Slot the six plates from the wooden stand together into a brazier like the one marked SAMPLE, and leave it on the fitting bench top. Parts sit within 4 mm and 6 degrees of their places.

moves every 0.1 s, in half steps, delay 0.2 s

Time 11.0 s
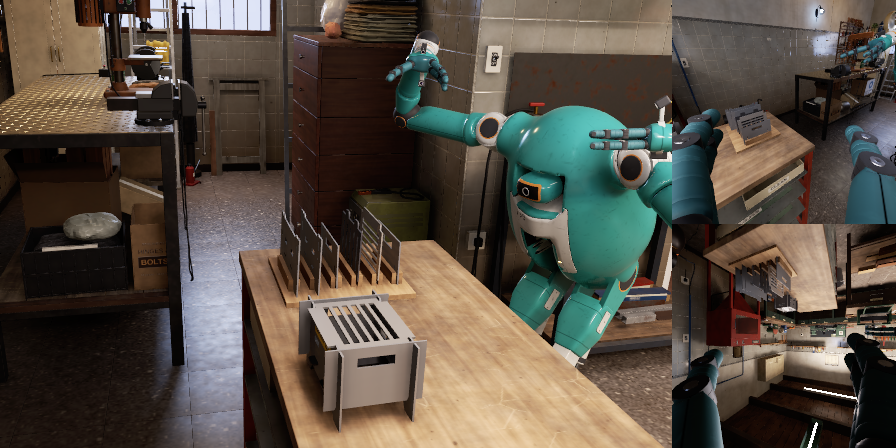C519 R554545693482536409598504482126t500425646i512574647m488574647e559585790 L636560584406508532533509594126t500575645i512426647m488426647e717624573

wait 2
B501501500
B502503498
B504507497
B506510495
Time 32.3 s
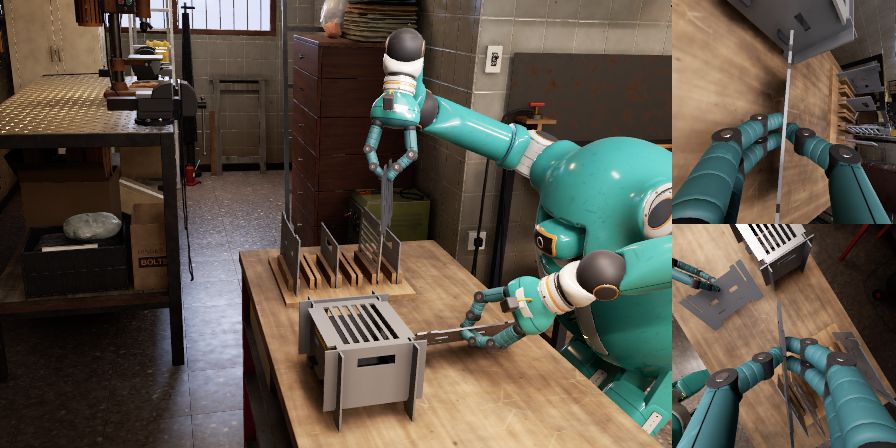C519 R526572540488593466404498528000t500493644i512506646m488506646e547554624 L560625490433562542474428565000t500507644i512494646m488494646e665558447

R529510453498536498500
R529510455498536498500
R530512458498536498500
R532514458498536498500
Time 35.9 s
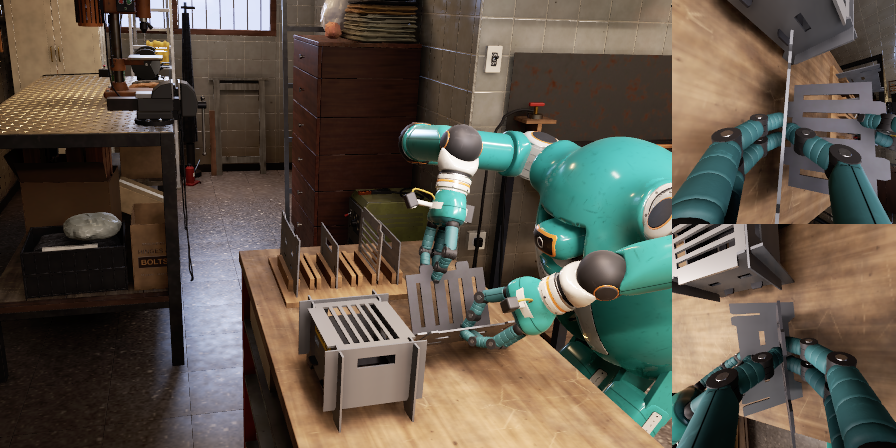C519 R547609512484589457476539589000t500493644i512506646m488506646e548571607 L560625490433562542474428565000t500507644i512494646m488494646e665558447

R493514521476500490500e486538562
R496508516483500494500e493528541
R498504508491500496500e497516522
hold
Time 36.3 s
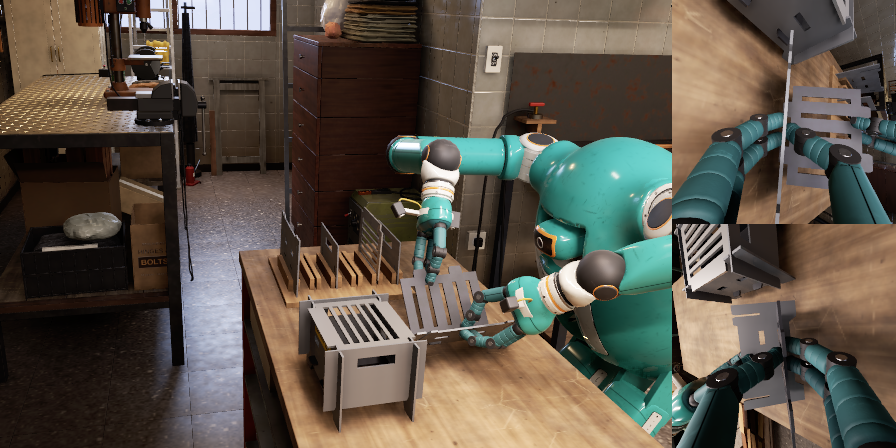C519 R545613517490579440480558579000t500493644i512506646m488507646e542581624 L560625490433562542474428565000t500508644i512494646m488494646e665559447

hold
hold
hold
R503506497498500500500
R503514497495500497500t500526484m500475485
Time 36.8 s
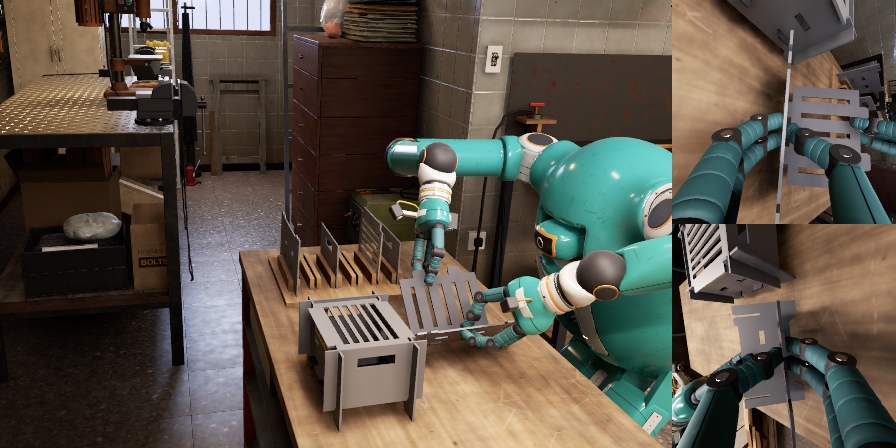C519 R545613517491577437481560577000t500493644i512506646m488507646e542584627 L560625490433562542474428565000t500508644i512494646m488494646e665558447

R498522508487502493500
R493526521482504490500
R493528523482502488500
R494522515486500489500
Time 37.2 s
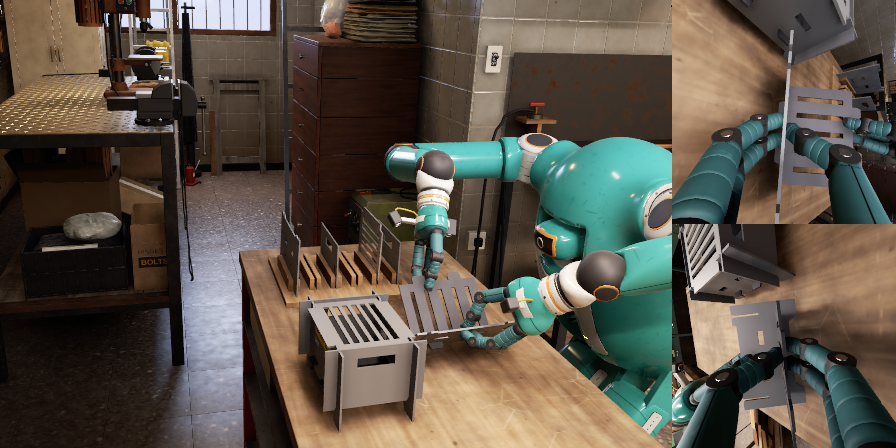C519 R544617518492574433483566574000t500493644i512506646m488507646e542587629 L560625490433562542474428565000t500507644i512494646m488494646e665558447

R498512508493500494500
hold
hold
R500502500500500500500t500520489i500482491m500480489
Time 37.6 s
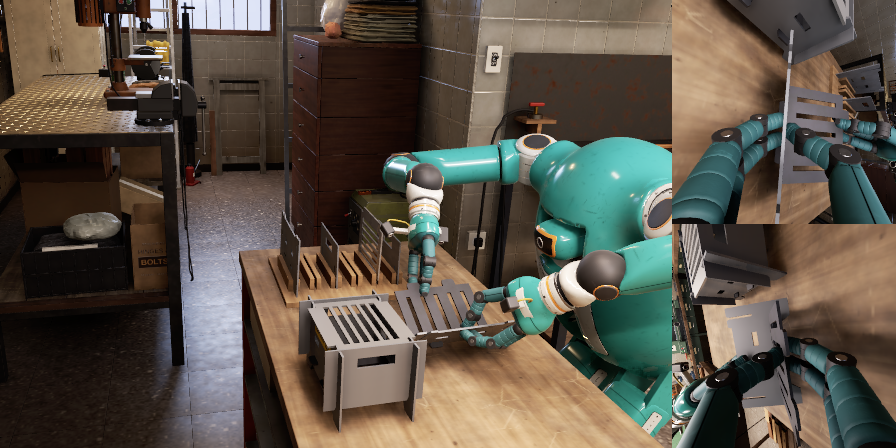C519 R543620521496568427488572568000t500493644i512506646m488507646e542595637 L560625490433562542474428565000t500507644i512494646m488494646e665558447

Rt500507497i500494497m500493497
Rt500499500i500501500m500501500
Rt500498500i500502500m500502500
Rt500496500i500502499m500502499
Rt500496500i500503499m500503499
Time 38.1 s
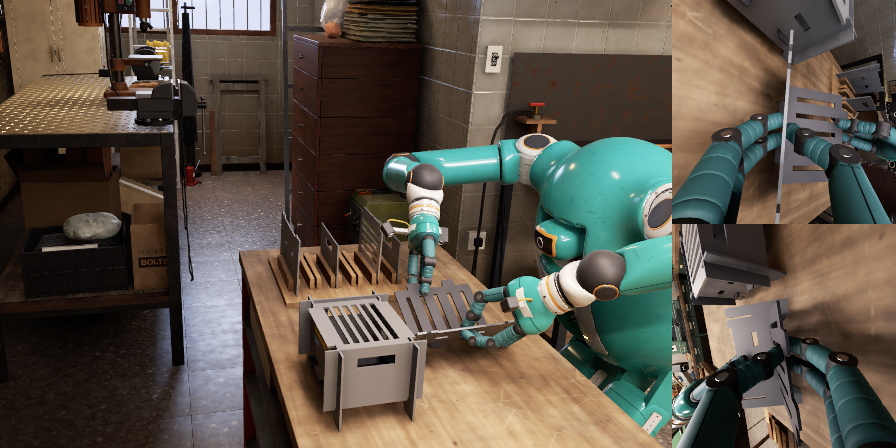C519 R543620521496568427488572568000t500492644i512508647m488508647e542595637 L560625490433562542474428565000t500507644i512494646m488494646e665558447

Rt500493501i500508500m500507500
Ri500508500m500508500
Rt500496501i500505500m500504500
Ri500501500
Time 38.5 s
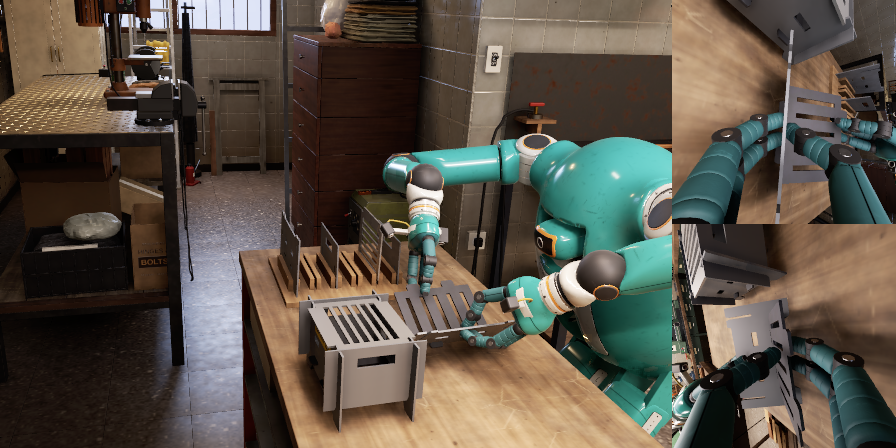C519 R543621521496568427488572568008t500487644i512512646m488513646e542595637 L560625490433562542474428565000t500508644i512494646m488494646e665558447

R499498504
R496490519t500499500
R488478536
R478466544503492505500
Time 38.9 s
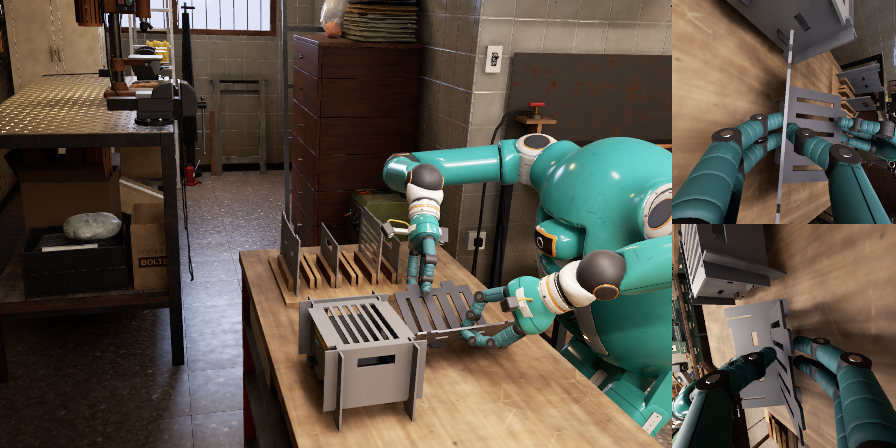C519 R543620521496568427488572568016t500483645i512517646m488517646e542595637 L560625490433562542474428565000t500508644i512494646m488494646e665558447

R469460546506484512500
R461454544509478516500
R460456540510472521500
R459454538510470521500
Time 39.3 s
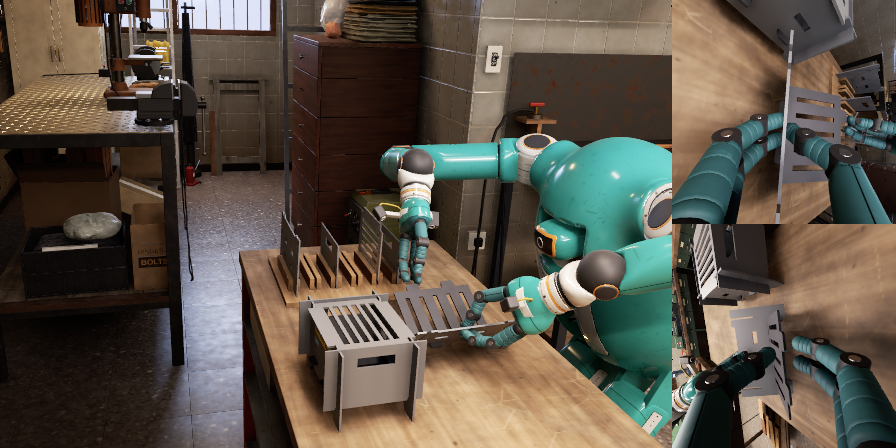C519 R539614529497569428481571568017t500483645i512517646m488517646e542591644 L560625490433562542474428565000t500508644i512494646m488494646e665558447

R459456538510470521500 L500498502498500500500
R459456538509470523500 L500494508495500497500
R459458538511472523500 L497492512489500495500
R459462538512472521500 L497490514485500494500
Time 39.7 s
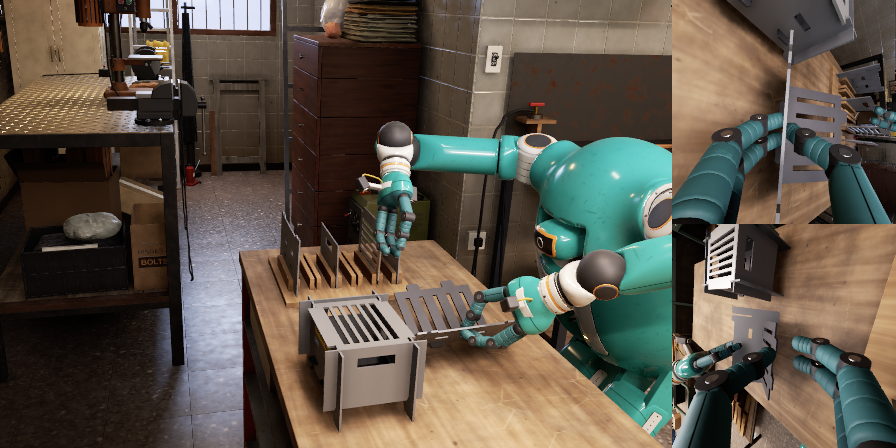C519 R530604538501574432457561566017t500483645i512517646m488517646e542584648 L560625490433562541474429565000t500508644i512494646m488494646e665558447

R459466536510470521500 L497490514483500494500
R457474535510470521500 L497490514485500494500
R455478535511470523500 L497490514485500494500
R453486534511472523500 L497490514483500494500
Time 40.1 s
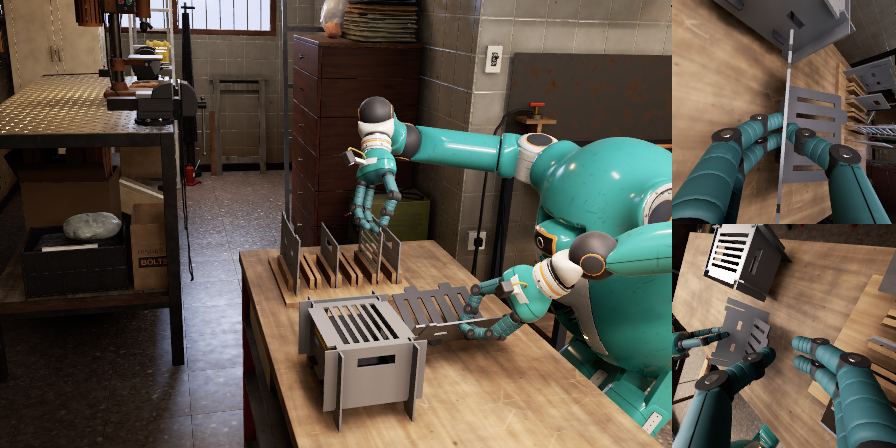C519 R521596546503579438434548558017t500483645i512517646m488517646e542578648 L559623493436568535472437572000t500508644i512494646m488494646e664560446

R454492532510472521500 L495490513483500494500
R454500532510470521500 L495492513485500494500
R451502534511470523500 L495492513485500494500
R452502532511472523500 L495492511485500494500
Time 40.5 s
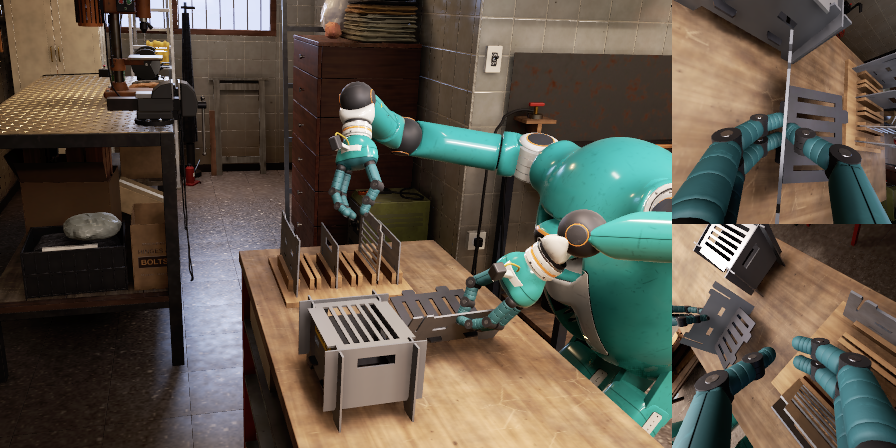C519 R511593554502583444417532545017t500483645i512517646m488517646e542575646 L559621495439575526469447579000t500508644i512494646m488494646e659566444

R452502532509472523500 L496494509486500497500
R452504532510470521500 L499496506
R452504532512470521500
R454502532511470523500
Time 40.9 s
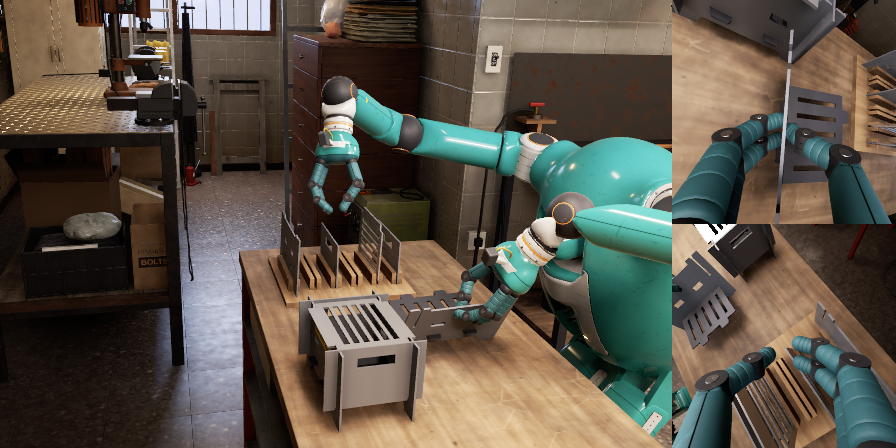C519 R501593561500587451405515527017t500483645i512517646m488517646e542573644 L558619497442579517468458585000t500508644i512494646m488494646e652574443

R453502534509472523500
R451502534510472521500
R452504532512470521500
R455510527512472521500
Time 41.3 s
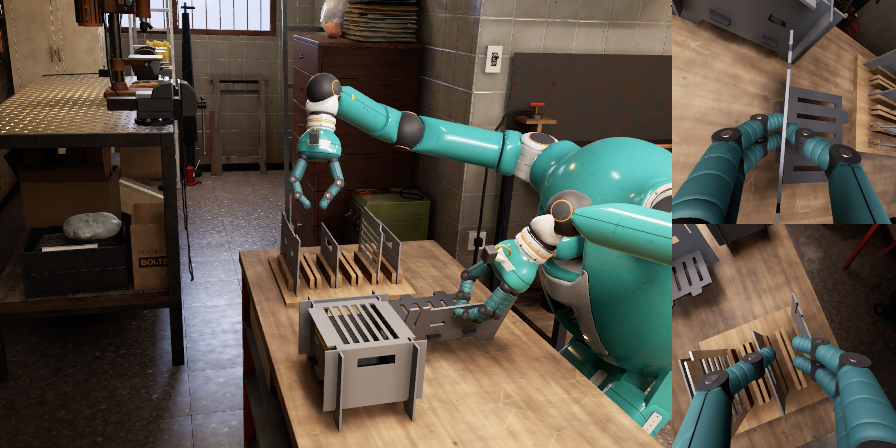C519 R490594568496590457400498505017t500483645i512517646m488517646e542571641 L558619498441579517468458585000t500508644i512494646m488494646e651574442

R458516523508474520500
R472526508505484513500
R487532493
R496522491
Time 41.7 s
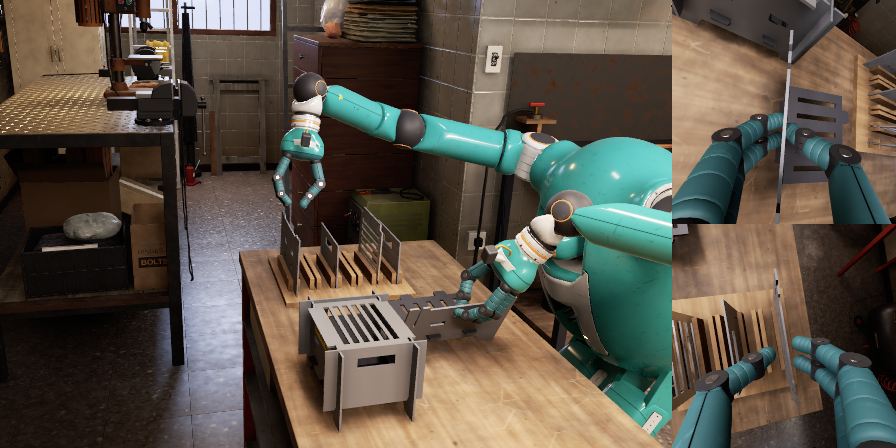C519 R480596574490592462403483484017t500483645i512517646m488517646e542569638 L558619498441579517468458585000t500508644i512494646m488494646e651574442

hold
hold
hold
hold
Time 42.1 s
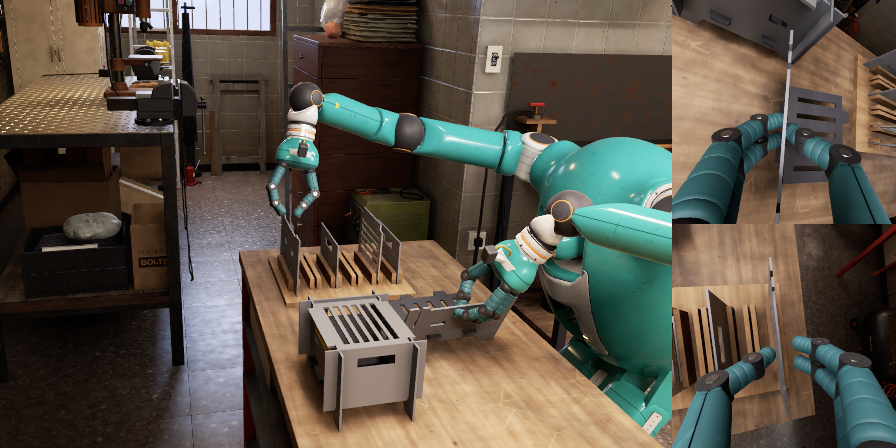C519 R479601573489592462404481482017t500483645i512517646m488517646e542571637 L558619498441579517468458585000t500508644i512494646m488494646e651574442

R500502500
hold
hold
R500500500
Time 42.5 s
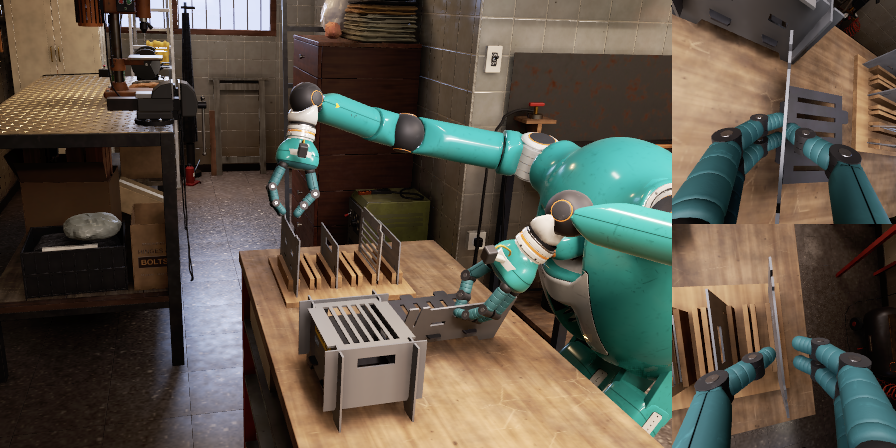C519 R478601573489592462403481482017t500483645i512517646m488517646e542571637 L558619498441579517468458585000t500508644i512494646m488494646e651574442

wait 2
R499512496500498500500
R498526491
R499538487500498502500
R502540484
R503538486
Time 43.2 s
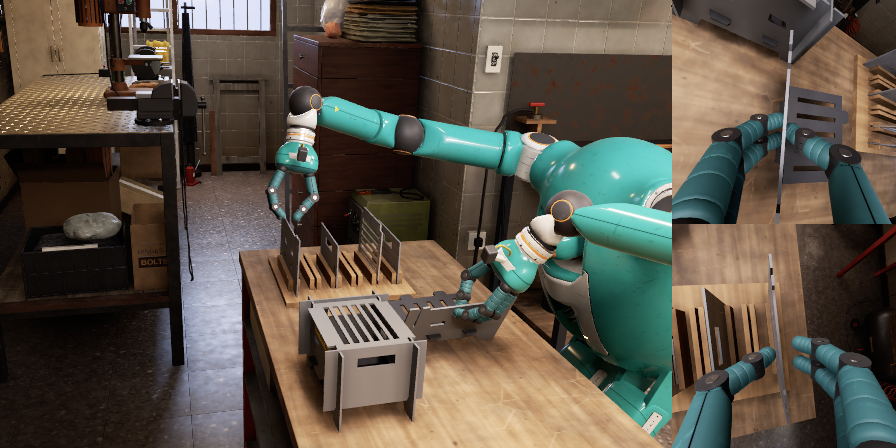C519 R478604573490592462404481481017t500483645i512517646m488517646e542573636 L558619498441579517468458585000t500508644i512494646m488494646e651574442

R503528488
R501514494
hold
hold
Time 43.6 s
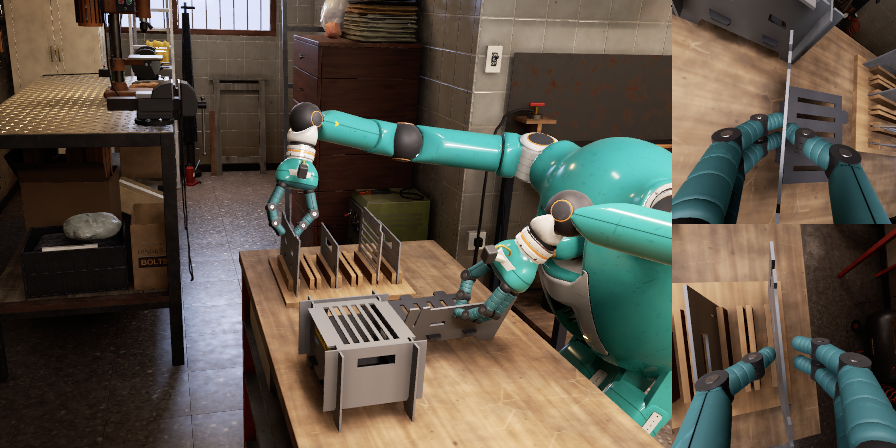C519 R478611570489592462404480481017t500483645i512517646m488517646e542577637 L558619498441579517468458585000t500508644i512494646m488494646e651574442

Rt500503500i500497500m500496500
Rt500504500i500496500
Rt500504500m500495500
Rt500504500i500496500m500495500
Rt500504500i500496500m500495500
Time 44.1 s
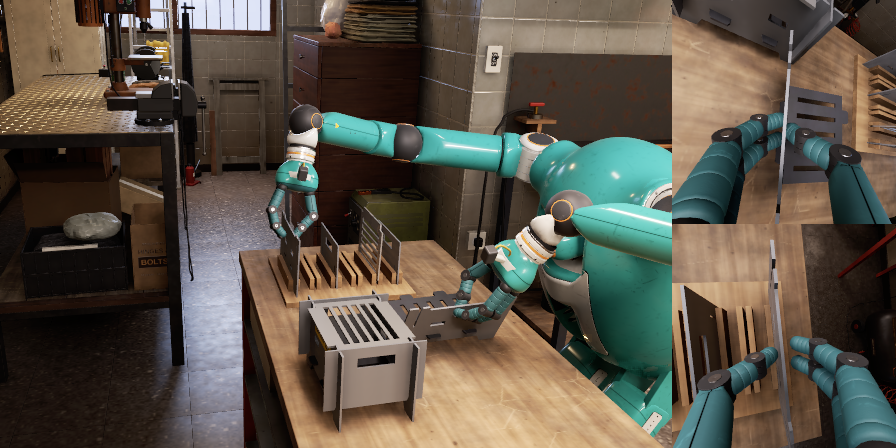C519 R478612569489592462404480481011t500486645i512514646m488514646e541577637 L558619498441579517468458585000t500508644i512494646m488494646e651574442

Rt500504500i500496500m500495500
Rt500504500i500496500m500495500
Rt500502500i500496500m500495500
Rt500499500i500496500m500500499
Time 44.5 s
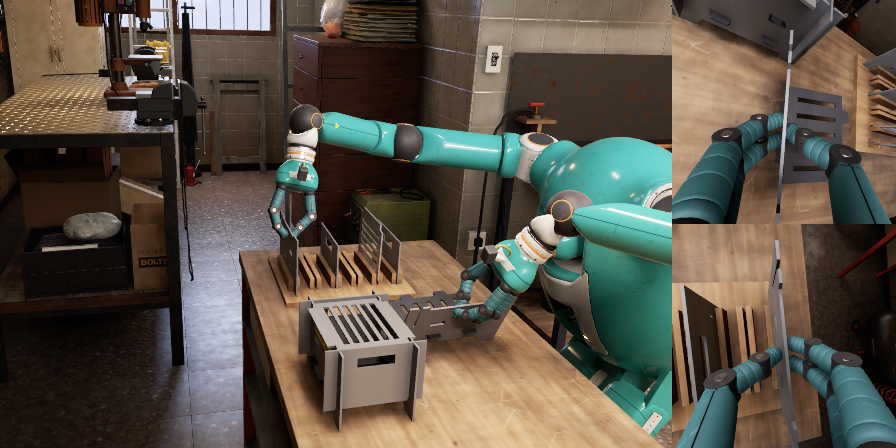C519 R478612569489592462404480481002t500490645i512510646m488509647e541577637 L558619498441579517468458585000t500508644i512494646m488494646e651574442

Rt500506497i500496498m500495497
Rt500519490i500488494m500486493
Rt500529483i500481489m500478489
Rt500529481i500478488m500477487
Rm500476487
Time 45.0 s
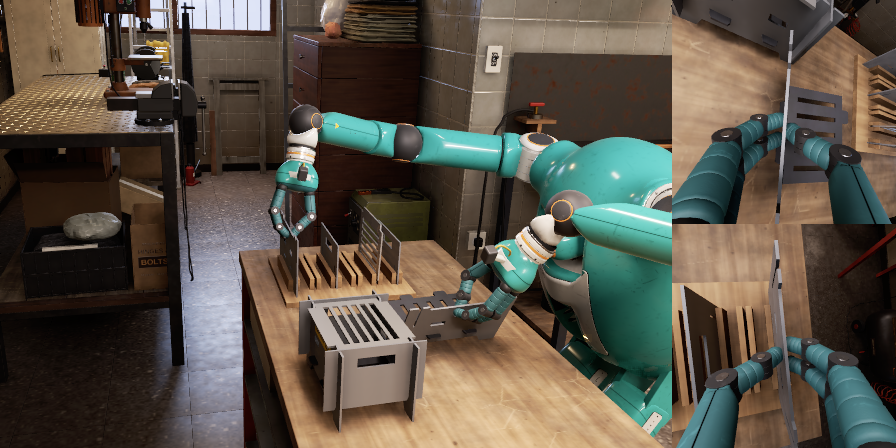C519 R478612569489592462404480481000t500492645i512507646m488506646e541577637 L558619498441579517468458585000t500508644i512494646m488494646e651574442

hold
Rt500527482i500478487
hold
R500496500
R502478500
R502456498
R509438486498506500500
R519430470500512498500
R530430447500518498500
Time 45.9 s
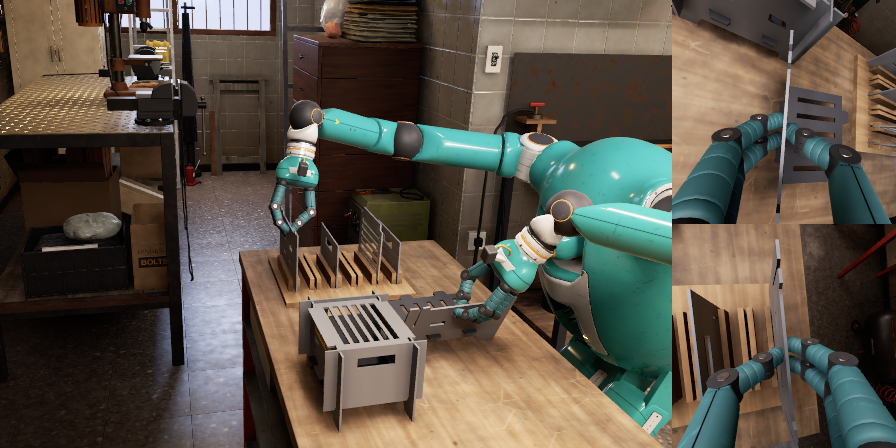C519 R479608569489592462404480481000t500493644i512507646m488506646e542575636 L558619498442579517468458585000t500508644i512494646m488494646e651574442

R541434429498526498500
R547438418498530498500
R549440419498532498500
R555446420498534498500
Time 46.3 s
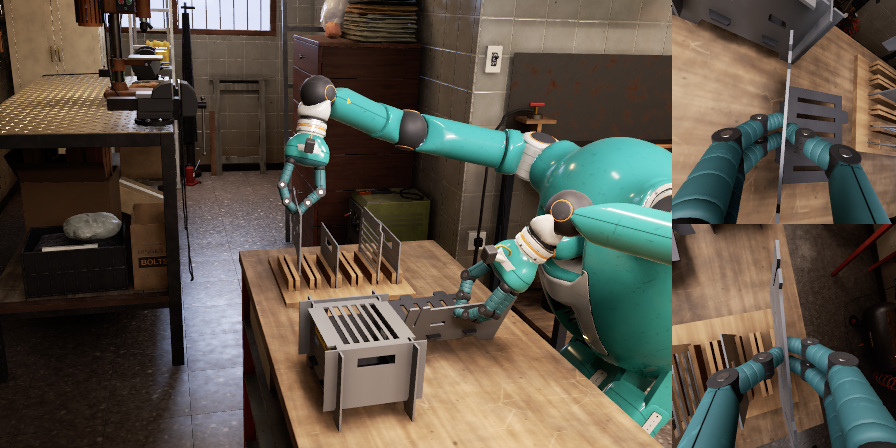C519 R485594559486592463402482494000t500493644i512507646m488506646e543567629 L558619498442579517468458585000t500508644i512494646m488494646e651574442

R560456426498536498500
R560468434498538498500
R560478446497538497500
R555496465497538497500
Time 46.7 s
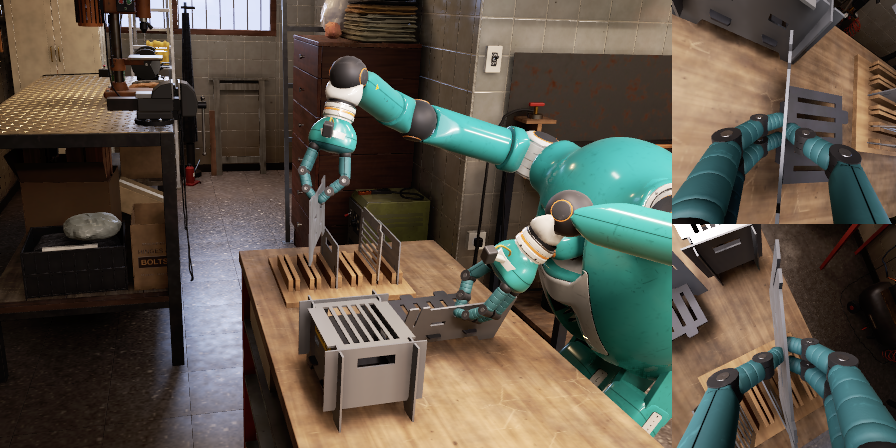C519 R496583542479592467403484518000t500493644i512507646m488506646e547560618 L558619498442579517468458585000t500508644i512494646m488494646e651574442

R553508483497538497500
R548522499498538498500
R547530509499538496500
R546536513497538495500
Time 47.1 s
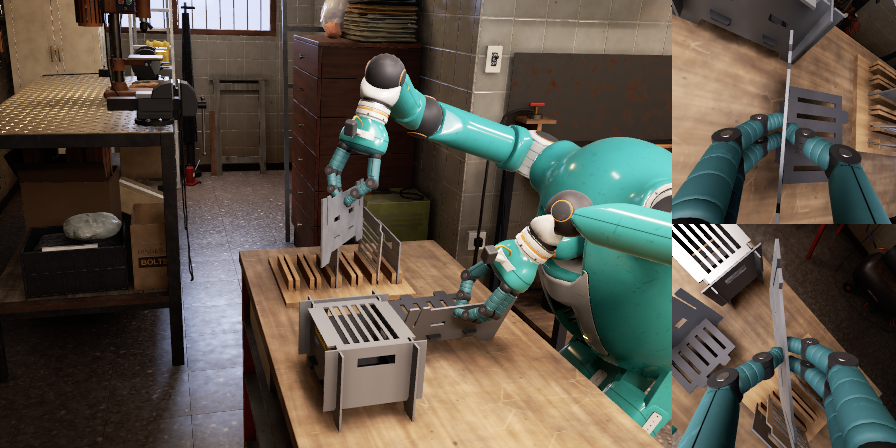C519 R508582534472592473412487545000t500493644i512507646m488506646e548557614 L558619498441579517468458585000t500508644i512494646m488494646e651574442

R546534515497538495500
R546534515499538496500
R546532513499536496500
R546534513499538496500
